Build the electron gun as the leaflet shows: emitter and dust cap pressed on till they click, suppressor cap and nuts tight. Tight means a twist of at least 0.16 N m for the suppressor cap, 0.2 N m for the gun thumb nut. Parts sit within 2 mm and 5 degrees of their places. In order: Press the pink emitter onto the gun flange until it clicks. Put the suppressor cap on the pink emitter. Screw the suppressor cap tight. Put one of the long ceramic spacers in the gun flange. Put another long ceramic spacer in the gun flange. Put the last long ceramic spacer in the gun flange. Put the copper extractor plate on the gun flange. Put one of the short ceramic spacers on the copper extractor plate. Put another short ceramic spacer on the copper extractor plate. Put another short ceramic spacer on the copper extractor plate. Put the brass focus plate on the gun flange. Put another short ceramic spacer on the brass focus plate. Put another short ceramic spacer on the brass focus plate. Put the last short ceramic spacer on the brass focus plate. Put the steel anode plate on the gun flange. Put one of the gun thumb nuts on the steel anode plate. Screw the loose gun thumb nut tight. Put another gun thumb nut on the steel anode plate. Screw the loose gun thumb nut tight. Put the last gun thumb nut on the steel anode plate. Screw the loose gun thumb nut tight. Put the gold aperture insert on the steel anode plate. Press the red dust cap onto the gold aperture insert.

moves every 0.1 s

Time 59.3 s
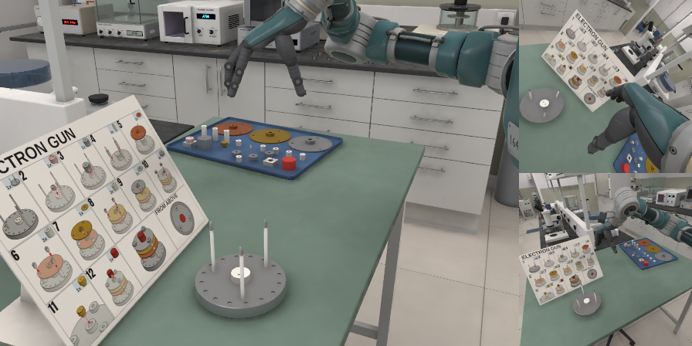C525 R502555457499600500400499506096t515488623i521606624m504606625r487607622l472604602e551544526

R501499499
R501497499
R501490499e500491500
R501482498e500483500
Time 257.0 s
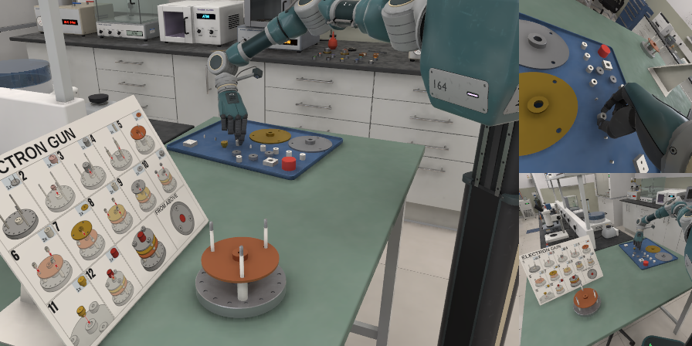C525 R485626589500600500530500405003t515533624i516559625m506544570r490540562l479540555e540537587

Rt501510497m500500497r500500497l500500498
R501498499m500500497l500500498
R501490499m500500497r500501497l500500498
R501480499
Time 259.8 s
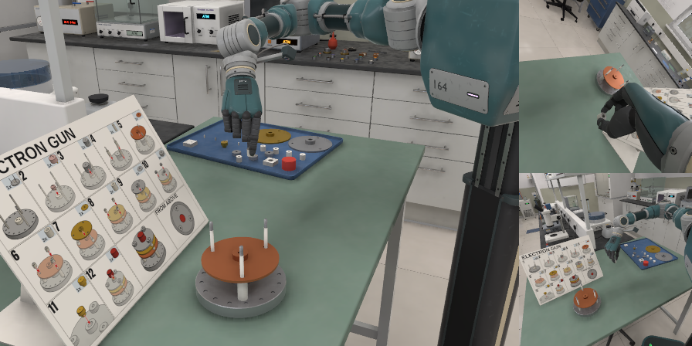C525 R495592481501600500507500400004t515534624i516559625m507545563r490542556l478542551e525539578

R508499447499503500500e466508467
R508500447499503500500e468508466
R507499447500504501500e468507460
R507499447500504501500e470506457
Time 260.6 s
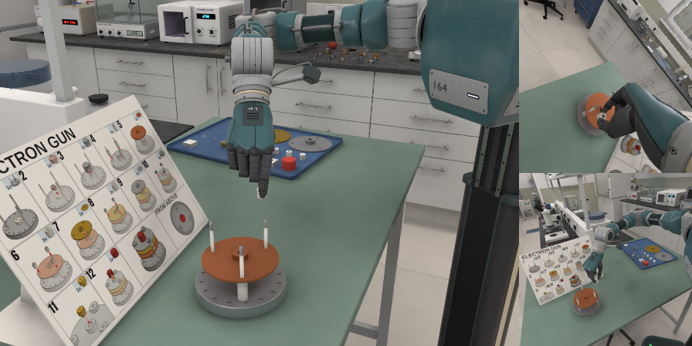C525 R500592436501600501497501400004t515534624i516559625m507545563r490542556l478542551e499545542

R504508477
R503510490
R502507498t502510498r500501500
R502502499499500500500
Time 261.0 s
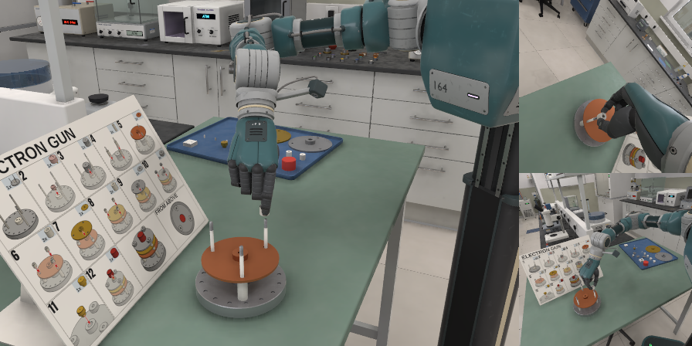C525 R501596429500600501496500400004t515534624i516559625m507545563r490542556l478542551e497547535

hold
R501499499
hold
hold
hold
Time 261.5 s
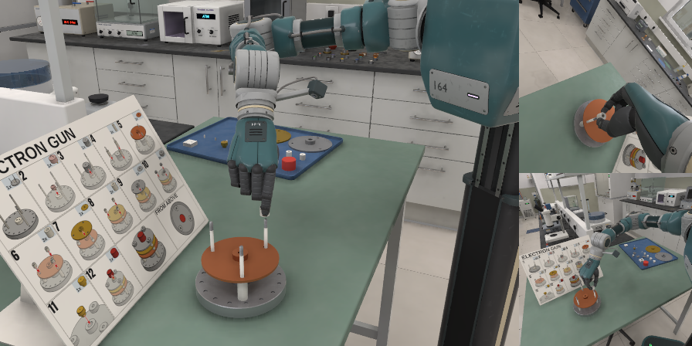C525 R501596429500600500496500400004t516534624i516559625m507545563r490543556l478542551e498548536

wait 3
R502500500
hold
hold
R501500500
hold
hold
R502502500
R503503500
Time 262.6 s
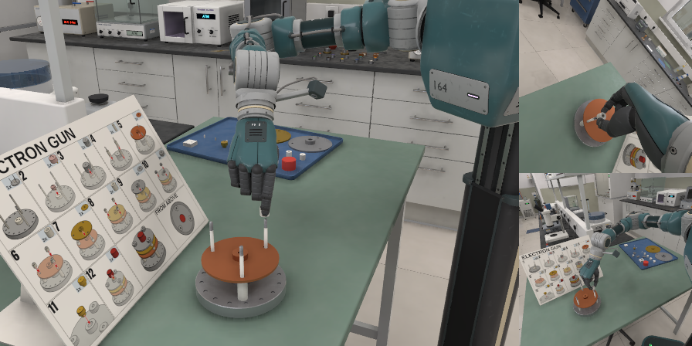C525 R501596429500600500496500400004t516534624i516559625m507545563r490543556l478542551e498548536

R503504500
R502505500
R502505500
R501505499
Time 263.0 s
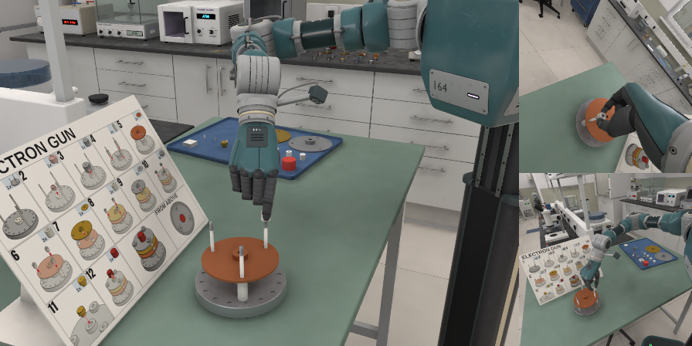C525 R501598430500600500496500400003t516534624i516559625m507545563r490543556l478542551e498549536

R501505499
R501504500t500510497
R502502500
hold
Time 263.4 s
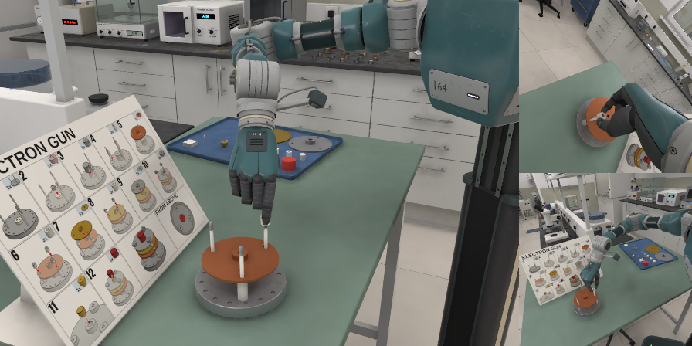C525 R501600430500600500496500400003t516534624i516559625m507545563r490543556l478542551e498550536

hold
hold
R502509500
R502518500e501504500
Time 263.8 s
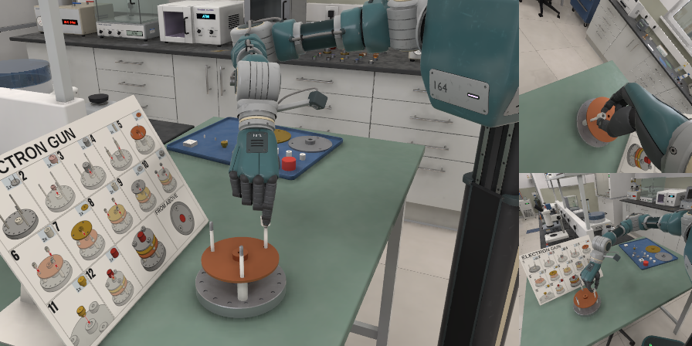C525 R501601430500600500496500400003t516534624i516559625m507545563r490543556l478542551e498551536

R501522500e502508499
R501520499e502509499
R501516500
R501510500
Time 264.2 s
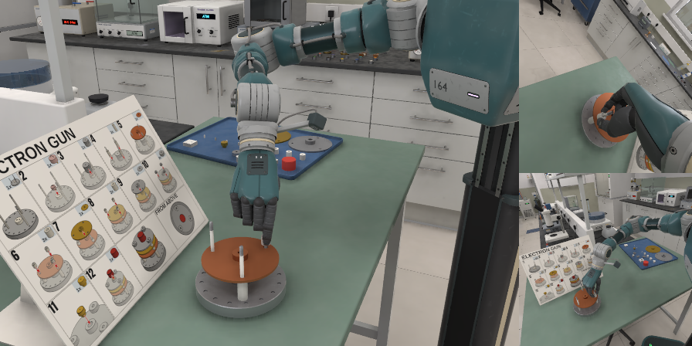C525 R501610429500600500496500400003t516534624i516559625m507545563r490543556l478542551e499554536

hold
R502502500
hold
hold
R502500500t500507498i501492498
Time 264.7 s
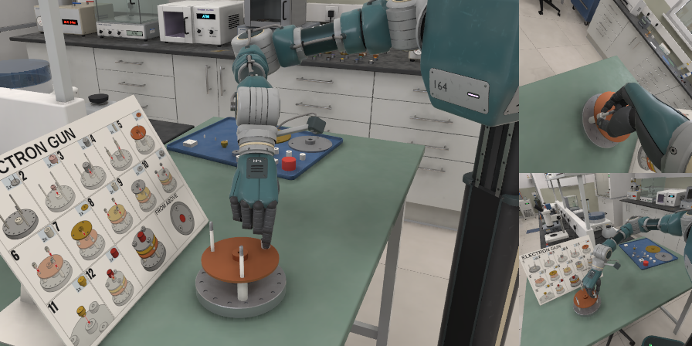C525 R501611429500600500496500400004t516534624i516559625m507545563r490543556l478542551e499554536

Rt500502499i500497499
Rt500499500i500501500
Rt500499500i500501500
Rt500498500i500502500
